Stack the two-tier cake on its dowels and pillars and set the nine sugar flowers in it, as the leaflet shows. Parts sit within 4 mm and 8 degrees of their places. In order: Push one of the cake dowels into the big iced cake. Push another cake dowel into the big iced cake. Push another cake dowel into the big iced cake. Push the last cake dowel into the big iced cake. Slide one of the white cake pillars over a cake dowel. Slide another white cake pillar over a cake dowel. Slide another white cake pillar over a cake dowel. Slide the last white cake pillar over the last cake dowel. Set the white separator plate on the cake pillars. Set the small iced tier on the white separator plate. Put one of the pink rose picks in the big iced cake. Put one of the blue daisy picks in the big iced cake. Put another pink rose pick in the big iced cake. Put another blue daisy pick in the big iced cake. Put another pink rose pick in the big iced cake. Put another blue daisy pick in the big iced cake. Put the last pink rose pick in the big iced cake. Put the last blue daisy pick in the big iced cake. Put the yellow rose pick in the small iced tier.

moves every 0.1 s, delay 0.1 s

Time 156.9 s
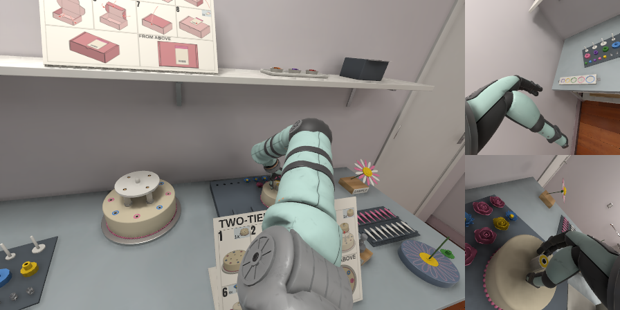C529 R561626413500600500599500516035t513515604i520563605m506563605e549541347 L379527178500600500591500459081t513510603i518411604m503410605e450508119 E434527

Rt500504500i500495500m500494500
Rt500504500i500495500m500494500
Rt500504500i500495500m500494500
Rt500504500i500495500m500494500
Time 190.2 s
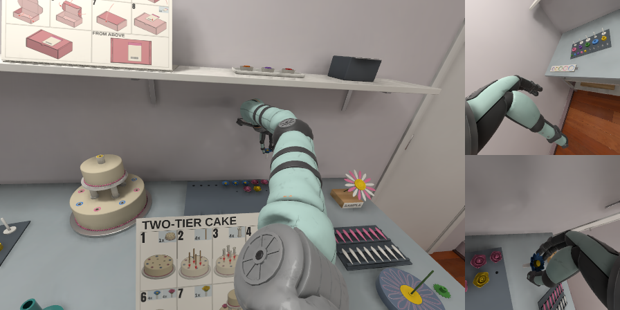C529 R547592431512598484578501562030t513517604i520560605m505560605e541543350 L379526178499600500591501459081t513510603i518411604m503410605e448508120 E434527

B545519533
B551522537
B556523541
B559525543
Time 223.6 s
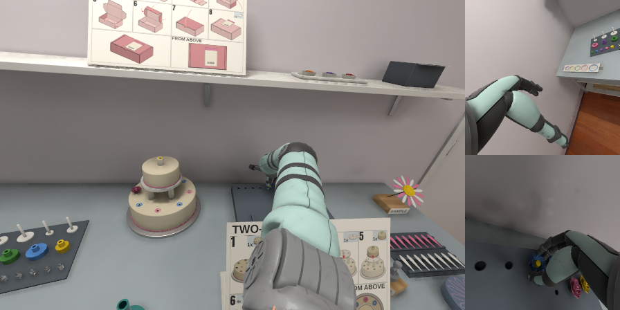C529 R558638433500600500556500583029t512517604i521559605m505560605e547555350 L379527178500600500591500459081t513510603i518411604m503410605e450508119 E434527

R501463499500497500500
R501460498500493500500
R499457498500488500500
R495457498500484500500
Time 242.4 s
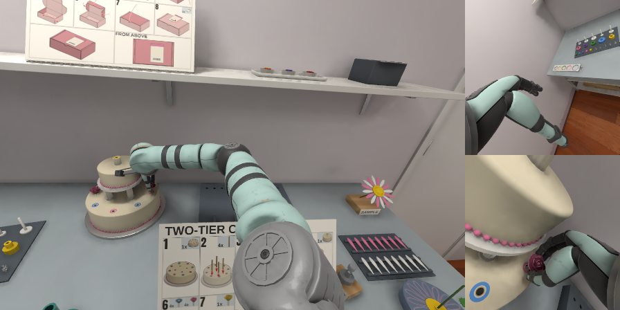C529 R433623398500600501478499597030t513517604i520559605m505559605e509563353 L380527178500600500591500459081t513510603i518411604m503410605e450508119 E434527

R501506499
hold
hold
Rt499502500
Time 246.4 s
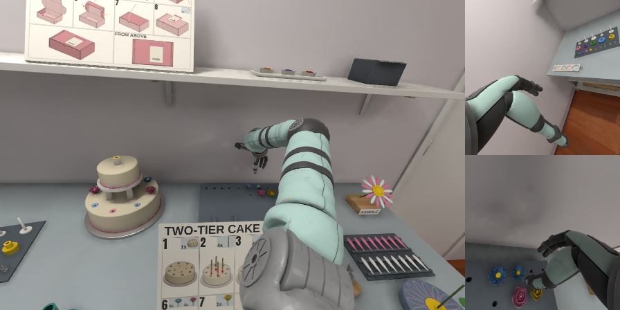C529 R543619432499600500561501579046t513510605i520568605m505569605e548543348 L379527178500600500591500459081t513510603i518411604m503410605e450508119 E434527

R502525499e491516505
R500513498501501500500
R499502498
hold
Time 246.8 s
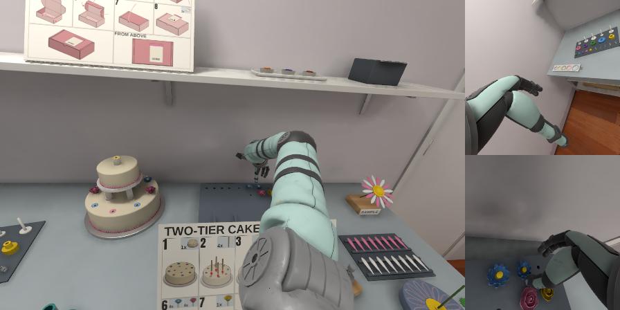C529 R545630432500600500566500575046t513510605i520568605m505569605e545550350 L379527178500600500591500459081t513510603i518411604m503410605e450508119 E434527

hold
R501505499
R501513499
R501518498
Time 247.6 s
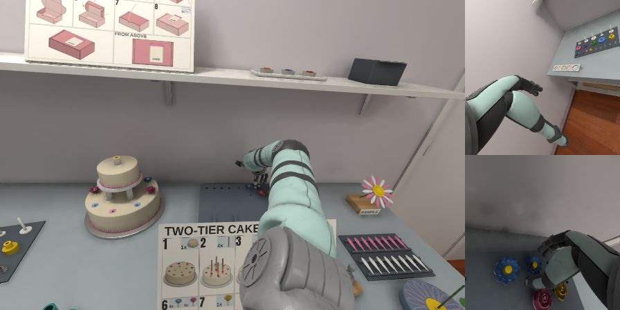C529 R545640432500600500566500575046t513510605i520568605m505569605e542557351 L379527178500600500591500459081t513510603i518411604m503410605e450508119 E434527

hold
hold
R500498498t500503500i499497500m500497500
Rt500505500i499495500m500495500
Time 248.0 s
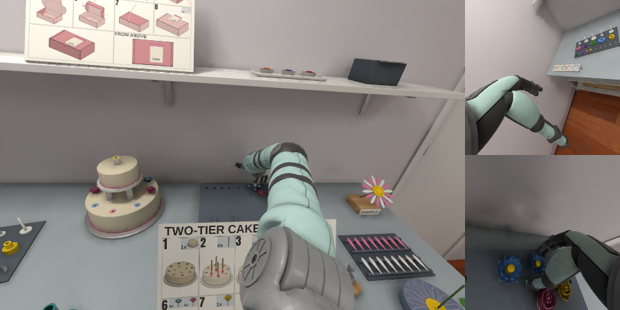C529 R545641432500600500566500575046t513510605i520568605m505569605e542559352 L379527178500600500591500459081t513510603i518411604m503410605e450508119 E434527

Rt500505500i500495500m500495500
Rt500505500i500495500m500495500
Rt500504500i500496500m500495500
Rt500504500i500496500m500495500
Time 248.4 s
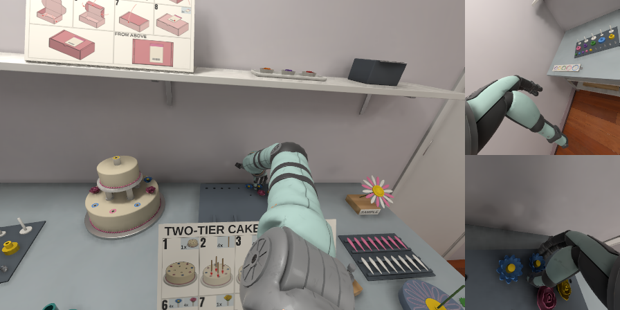C529 R545641432500600500566500575035t513515605i520562605m505563605e542558352 L379527178500600500591500459081t513510603i518411604m503410605e450508119 E434527

Rt500505500i500496500m500495500
Rt500500499i500496500m500495500
Rt500502500i499500500m500499500
Rt500503499
R500496499
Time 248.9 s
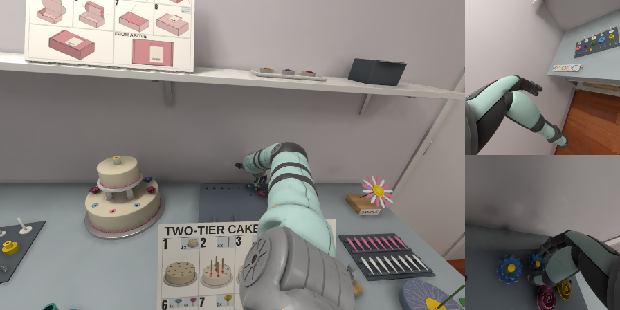C529 R545641432500600500566500575030t513516605i520560605m505559606e542558352 L379527178500600500591500459081t513510603i518411604m503410605e450508119 E434527

R500484499m500499499
R500472499i501498500
R501464499
R500460498
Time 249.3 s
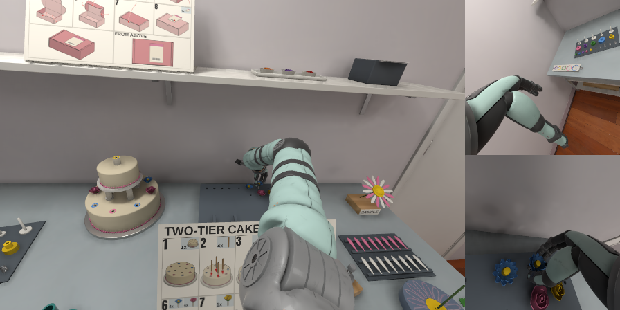C529 R545635432500600500566500575030t513518604i519561605m505560605e544554351 L379527178500600500591500459081t513510603i518411604m503410605e450508119 E434527

R498455498500499500500
R494453499500498500500
R478460499500498500500
R463472498499498500500
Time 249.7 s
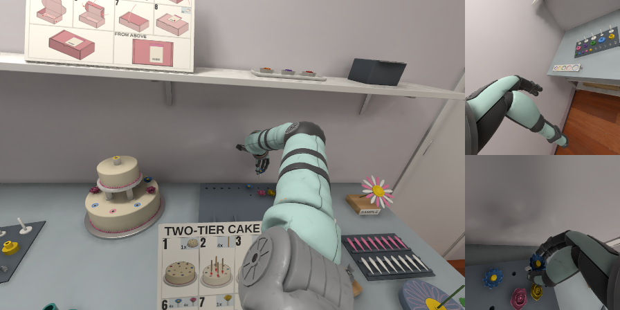C529 R543617432500600500565500576030t513517604i520560605m505560605e547542348 L379527178500600500591500459081t513510603i518411604m503410605e450508119 E434527

R454484498500498500500
R449493499500498500500
R448497499500497500500
R448498498
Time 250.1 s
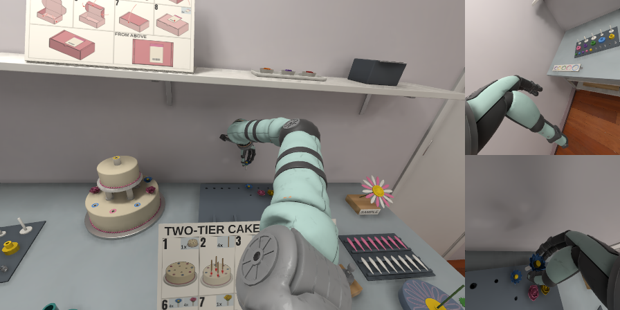C529 R524609432500600500563500578030t513517604i520560605m505560605e543544350 L379527179500600500591500459081t513510603i518411604m503410605e450508119 E434527

R449498497500498500500
R449498498500497500500
R449499498
R449499496501498501500
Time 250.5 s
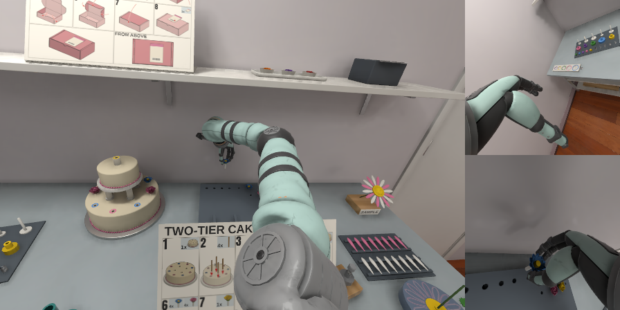C529 R501609432501600499559500580030t513517604i520560605m505560605e531551353 L379527178500600500591500459081t513510603i518411604m503410605e450508119 E434527

R449498491501497501500e464506501
R451498486
R454498479500498500500
R457498472500497500500
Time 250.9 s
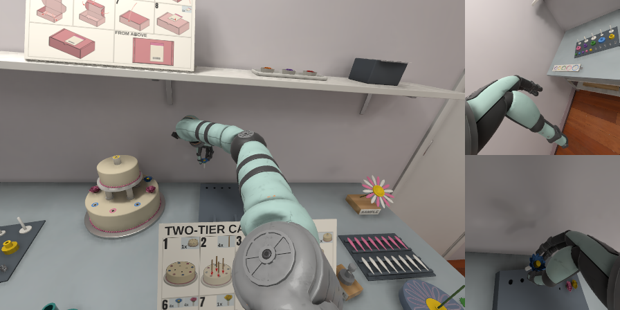C529 R478609429500600500557500582030t513517604i520560605m505560605e515554354 L380527178500600500591500459081t513510603i518411604m503410605e451508119 E434527

R461498466
R464498463500498500500
R465499461500497500500
R465499461
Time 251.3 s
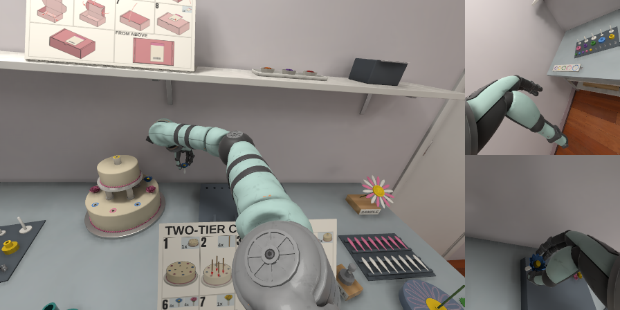C529 R460609415500600500554499584030t513517604i520560605m505560605e509555353 L380527178500600500591500459081t513510603i518411604m503410605e451508119 E434527

R465499461499498500500
R466498461499497500500
R466499461
R466499461500498500500
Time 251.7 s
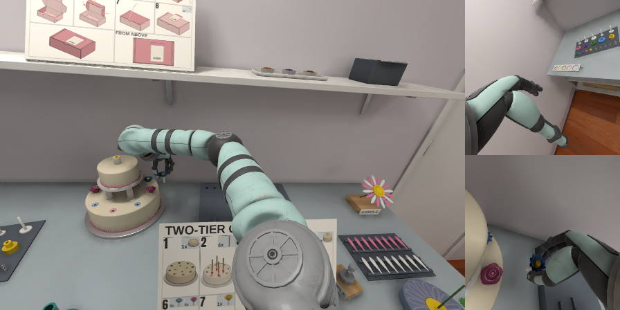C529 R444609398500600500551499586030t513517604i520560605m505560605e502555351 L380527178500600500591500459081t513510603i518411604m503410605e451508119 E434527

R469499464500498500500
R473500469499498501500
R483507480
R493513491
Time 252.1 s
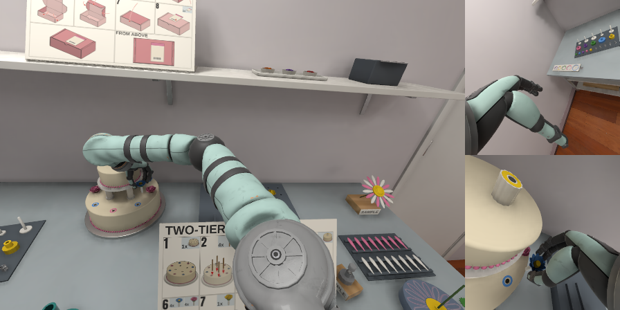C529 R429610382500600500548500588030t513517604i520560605m505560605e491557347 L380527178500600500591500459081t513510603i518411604m503410605e451508119 E434527

R499510497
R501503500500500500500
hold
hold
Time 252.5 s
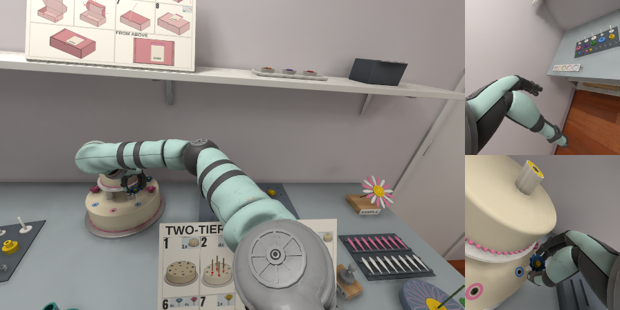C529 R427614380500600500548500588030t513517604i520560605m505560605e489558346 L380527178500600500591500459081t513510603i518411604m503410605e451508119 E434527

R501505498
R500511498
R500511499
R501508500
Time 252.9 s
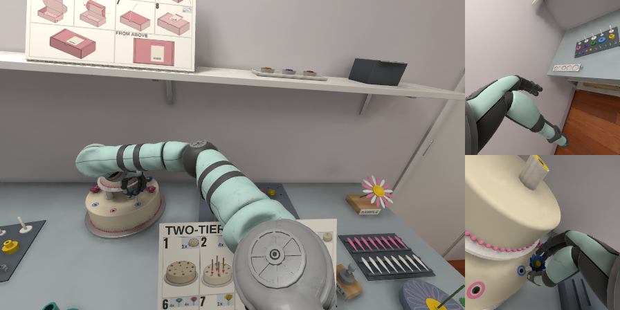C529 R427616380500600500548500588030t513517604i520560605m505560605e489560346 L380527178500600500591500459081t513510603i518411604m503410605e451508119 E434527

R501506500
R501506499
R502509499
R502512499
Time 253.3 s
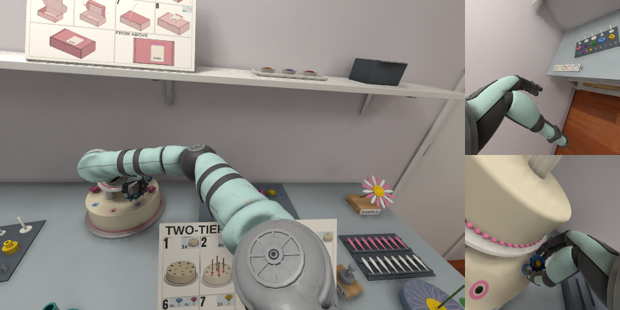C529 R427620380500600500548500588030t513517604i520560605m505560605e488562346 L380527178500600500591500459081t513510603i518411604m503410605e451508119 E434527

R502513499
R501511499
R501506500
hold
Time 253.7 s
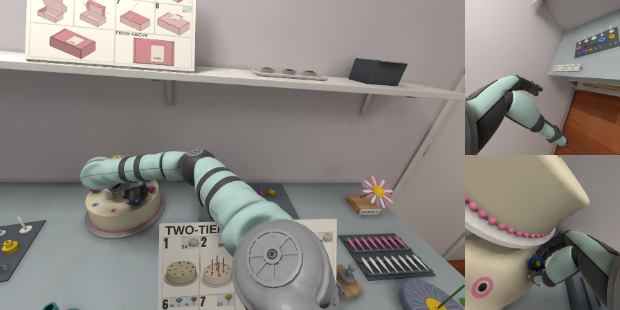C529 R427626380500600500548500588030t513517604i520560605m505560605e488565345 L380527178500600500591500459081t513510603i518411604m503410605e451508119 E434527

hold
R501498499
Rt500502500m500499500
Rt500501500i500499500m500499500
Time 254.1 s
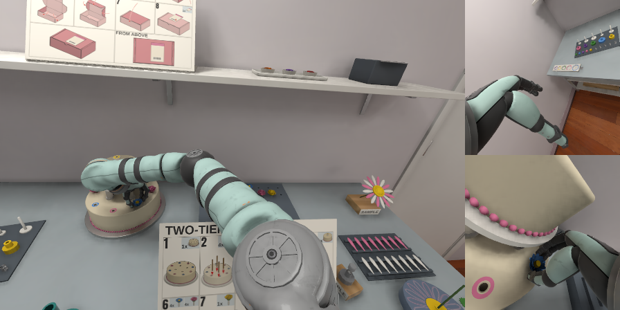C529 R427627380500600500548500588030t513517604i520560605m505560605e488565345 L380527178500600500591500459081t513510603i518411604m503410605e451508119 E434527

Rt500499500i500501500m500501500
Rt500499500i500502500m500502500
Rt500498500i500503500m500503500
Rt500497500i500503500m500503500
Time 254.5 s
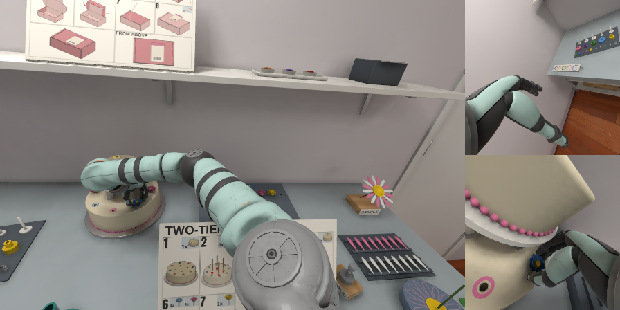C529 R427627380500600500548500588032t513516604i520561606m505561605e488565345 L380527178500600500591500459081t513510603i518411604m503410605e451508119 E434527

Rt500494500i500506500m500506500
Rt500494500i500506500m500506500
Rm500505500
hold
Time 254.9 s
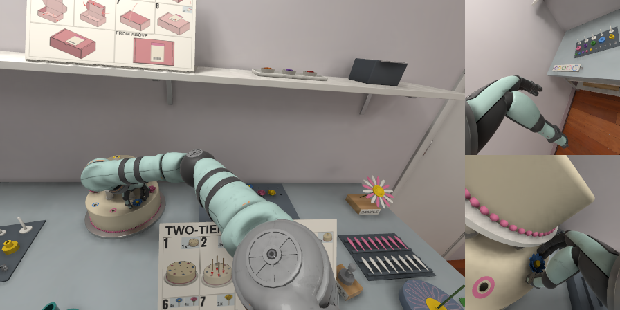C529 R427627380500600500548500588042t512512604i521567606m506567605e488565345 L380527178500600500591500459081t513510603i518411604m503410605e451508119 E434527

hold
hold
R501496499
R501484499
R502471500
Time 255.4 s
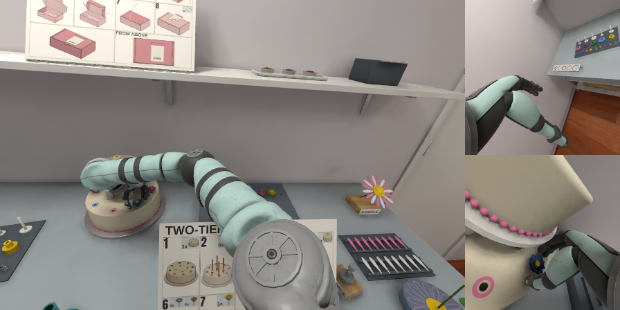C529 R427626380500600500548500588046t512510604i521569606m506569605e488565345 L380527178500600500591500459081t513510603i518411604m503410605e451508119 E434527

R503461500500499499500
R507458502499497498500
R522467508499497498500
R539479515499497498500
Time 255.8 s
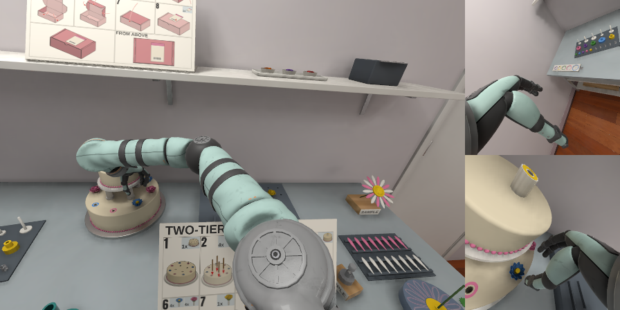C529 R430610381502600499545500589046t512510604i521569606m506569605e491557347 L380527178500600500591500459081t513510603i518411604m503410605e451508119 E434527

R548491519499497498500
R551499520499497498500
R551503520499496498500
R550504519499496497500
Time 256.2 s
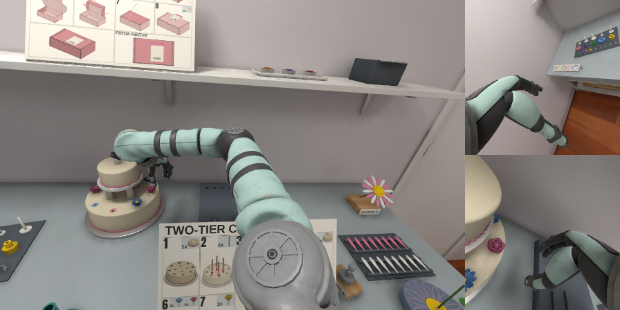C529 R451607389504600498541500591046t512510604i521569606m506569605e509552353 L380527178500600500591500459081t513510603i518411604m503410605e450508119 E434527

R549503519499497497500
R549503519499497498500
R550503518499497498500
R551503518499497498500
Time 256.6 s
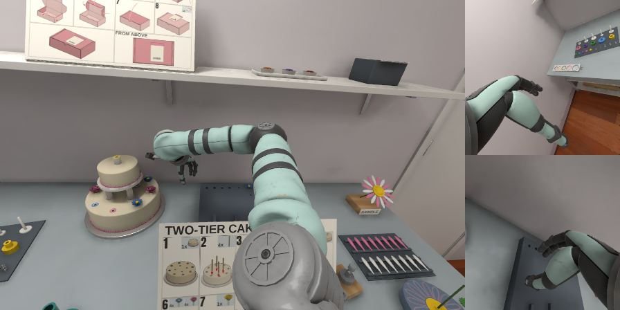C529 R473610397508600497536500593046t512510604i521569606m506569605e528548353 L380527178500600500591500459081t513510603i518411604m503410605e451508119 E434527

R551504517499497498500
R551503516499497497500
R551503516499497497500
R551503515499497498500
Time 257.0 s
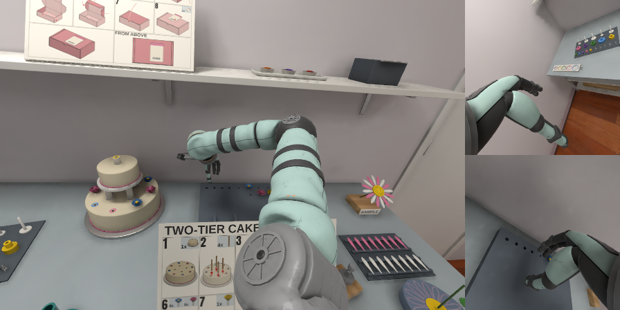C529 R495612405512599496531500595046t512510604i521569606m506569605e542541350 L380527178500600500591500459081t513510603i518411604m503410605e450508119 E434527

R551503514500496498500
R551503514500496498500
R551503514500497498500
R551503514500497498500
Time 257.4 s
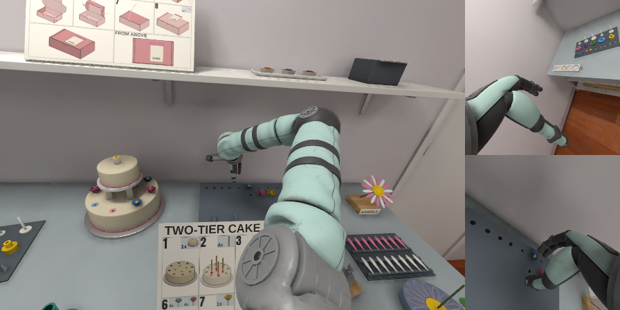C529 R518614412515599496526500597046t512510604i521569606m506569605e550534345 L380527178500600500591500459081t513510603i518411604m503410605e450508119 E434527

R551504514500497498500
R549506513500497498500
R542512511500497498500
R532519509500497498500
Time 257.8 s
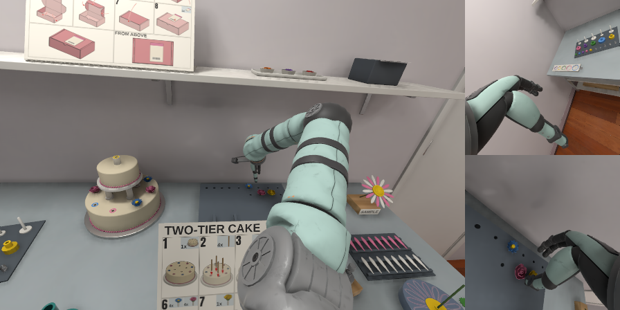C529 R540618418518598496521500598046t512510604i521569606m506569605e554531342 L379527178500600500591500459081t513510603i518411604m503410605e450508119 E434527

R518524504500498498500
R506523500500499499500
R501513499
hold
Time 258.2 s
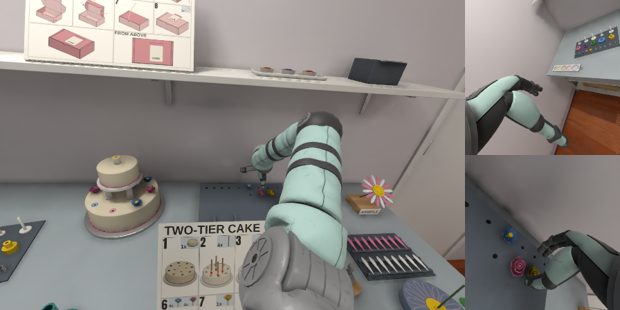C529 R546628420520598496518500598046t512510604i521569606m506569605e552536345 L379527178500600500591500459081t513510603i518411604m503410605e450508119 E434527

R500498498
hold
R500499499
R500505499
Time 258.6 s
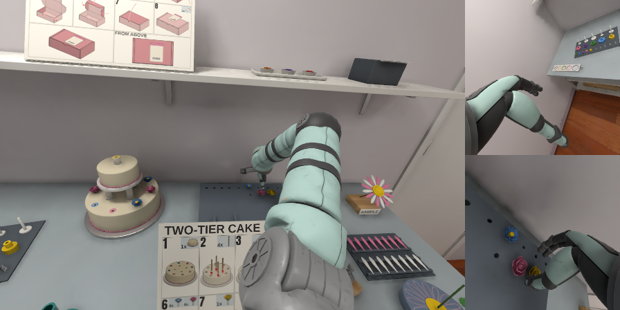C529 R546628420520598496518500598046t512510604i521569606m506569605e552537345 L379527178500600500591500459081t513510603i518411604m503410605e450508120 E434527

R499512498
R499517498
R501519499
R501516499
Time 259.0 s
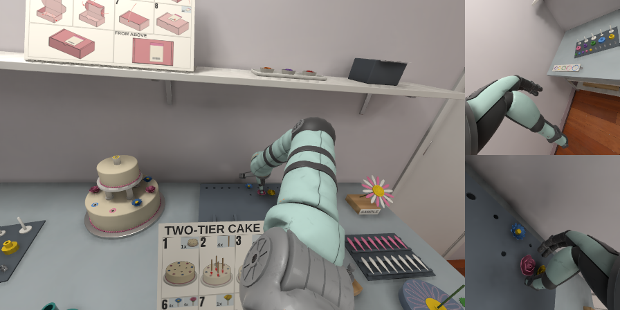C529 R546635420520598496518500598046t512510604i521569606m506569605e551540347 L379527178500600500591500459081t513510603i518411604m503410605e450508119 E434527

R500511499
R500504499
hold
hold
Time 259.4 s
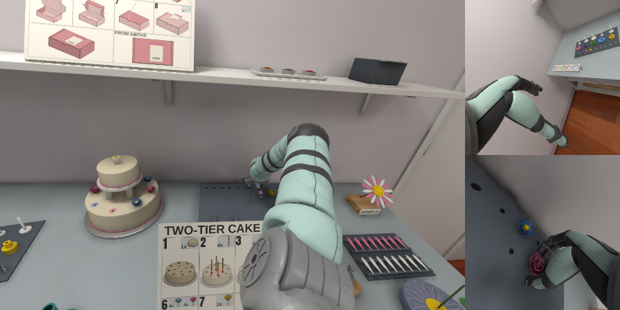C529 R546640420520598496518500598046t512510604i521569606m506569605e549544348 L379527178500600500591500459081t513510603i518411604m503410605e450508119 E434527

R501498499t500504500i499497500m500497500
Rt500506500i499495500m500495500
Rm500495500
Rt500505500i500495500m500495500
Rt500504500i500495500m500495500
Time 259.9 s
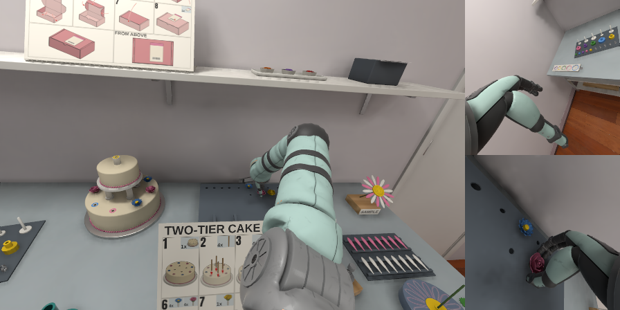C529 R546640420520598496518500598036t513515604i520564606m505564605e549544348 L379527178500600500591500459081t513510603i518411604m503410605e450508119 E434527

Rt500504500i500494500m500495500
Rt500504500i500494500m500495500
Rt500499500i500494500m500499500
Rt500502499i500498499m500499499
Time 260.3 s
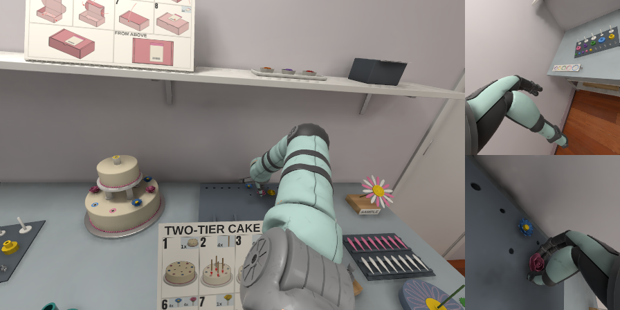C529 R546640420520598496518500598030t513517605i520559606m505560606e549544348 L379527178500600500591500459081t513510603i518411604m503410605e450508119 E434527

Ri500500499
R500495498
R500484498
R500472499
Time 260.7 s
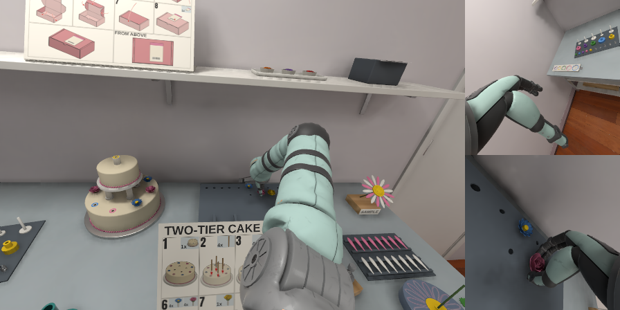C529 R546638420520598496518500598030t513517604i520559605m505560605e549544348 L379527178500600500591500459081t513510603i518411604m503410605e450508119 E434527

R501464499500498500500
R501461498500495500500
R498457496500490500500e513474485
R493454493500486500500e517474481
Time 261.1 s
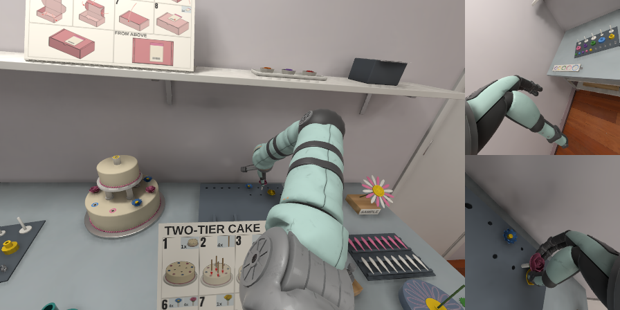C529 R546623420521598498512500599030t513517604i520559605m505560605e553535344 L379527178500600500591500459081t513510603i518411604m503410605e450508119 E434527

R482462485500484500500e514477482
R469474477500484500500
R461485472500484500500
R458494470499483500500
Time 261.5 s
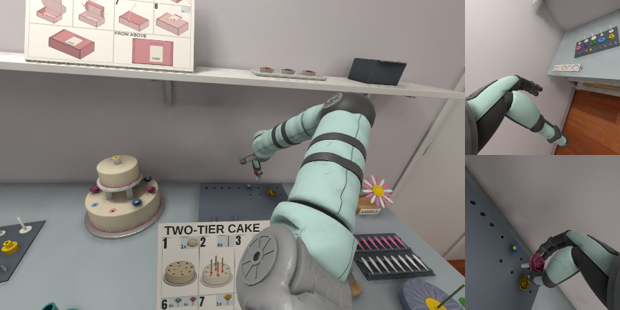C529 R535609413521598503489499599030t513517604i520559605m505560605e558524336 L379527178500600500591500459081t513510603i518411604m503410605e450508120 E434527

R456498470499483500500
R456499470499484500500
R457499470499484501500
R457499470500483501500
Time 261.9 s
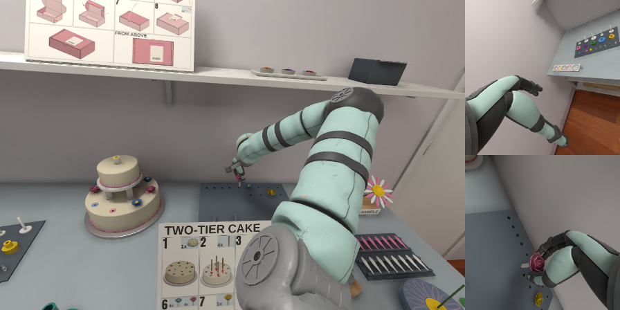C529 R516608400520598508464500593030t513517604i520559605m505560605e560522334 L379527178500600500591500459081t513510603i518411604m503410605e450508120 E434527

R457499469500483500500
R457499470499484500500
R457499472499484501500
R456499474500483501500
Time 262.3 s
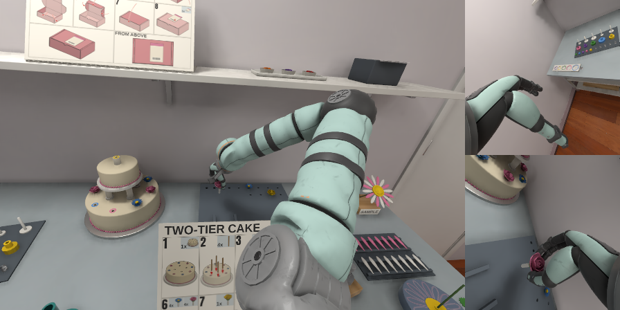C529 R497609388518598512442500581030t513517604i520559605m505560605e558523336 L379527178500600500591500459081t513510603i518411604m503410605e450508120 E434527

R454498477500483501500
R453498481499484501500
R451498485499484500500
R451498489500483500500
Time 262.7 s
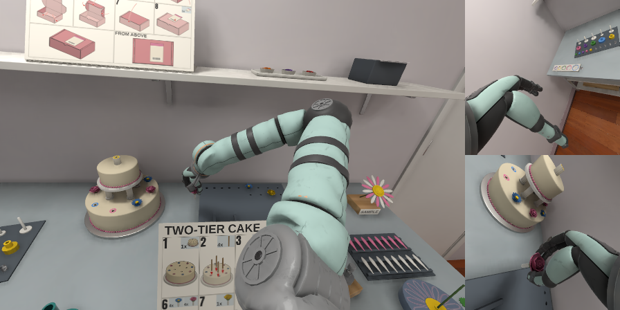C529 R476608379514598516423500564030t513517604i520559605m505560605e553529342 L379527178500600500591500459081t513510603i518411604m503410605e450508120 E434527

R450498492500483501500
R450498494500484501500
R450498494500484501500e469520513
R451498493500484501500e464520511
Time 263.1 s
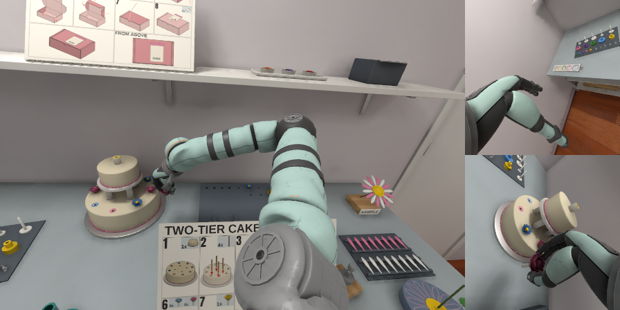C529 R453608376510598518409501543030t513517604i520559605m505560605e542540350 L380527178500600500591500459081t513510603i518411604m503410605e450508119 E434527

R450497494501483501500e462521509
R451498494501483501500
R451498494500484501500
R451499494500485500500
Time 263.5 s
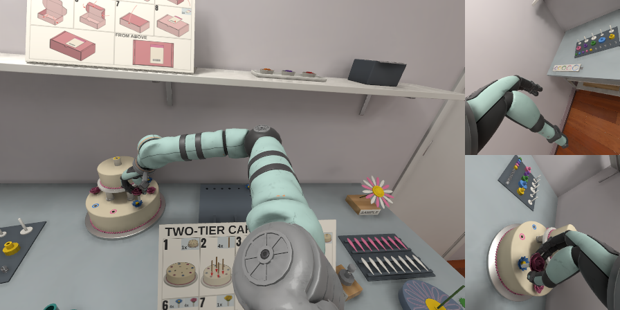C529 R430609373504598520402501518030t513517604i520559605m505560605e525550354 L379528178500600500591500459081t513510603i518411604m503410605e450508119 E434527

R454499495501485501500
R461500496501487501500
R476507497500492501500t501502500i499498500
R491514499
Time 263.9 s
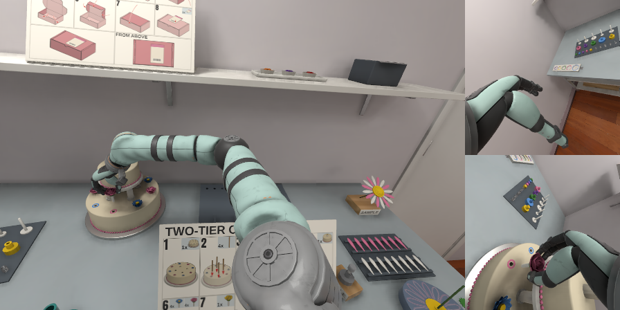C529 R411609371500598521400501497030t513517604i520559605m505560605e507557353 L379528178500600500591500459081t513510603i518411604m503410605e451508119 E434527

R499510500501499501500
hold
R501498500500500500500
hold
